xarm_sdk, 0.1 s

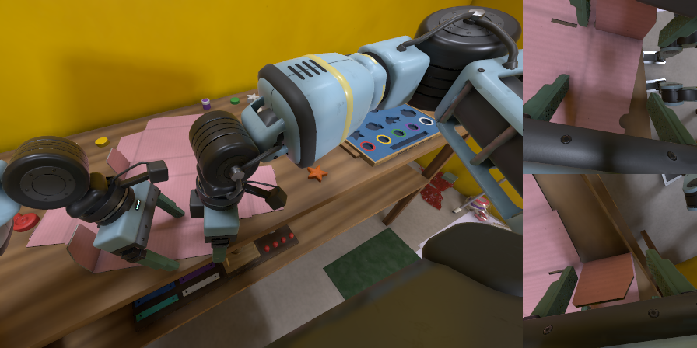R 424 -34 29, 5 17 -98, -97 26 -1, 85. L 448 45 29, -13 -39 -91, -97 26 2, 96. Base. Head -24 48. Camera 217 -32 405, 61 -27 -74, -41 -91 0
right.set_servo_cartesian([424.0, -34.1, 29.1, -179.6, 10.3, -105.1])
right.set_gripper_position(660)
left.set_servo_cartesian([448.3, 44.6, 29.2, 178.5, -24.0, -104.5])
left.set_gripper_position(742)
base.move(0.0, 0.0, 0.0)
head.move(-23.9, 48.0)

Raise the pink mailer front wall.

right.set_servo_cartesian([424.0, -34.2, 29.3, -179.6, 10.3, -105.0])
left.set_servo_cartesian([448.6, 45.2, 10.8, 178.6, -24.0, -104.3])
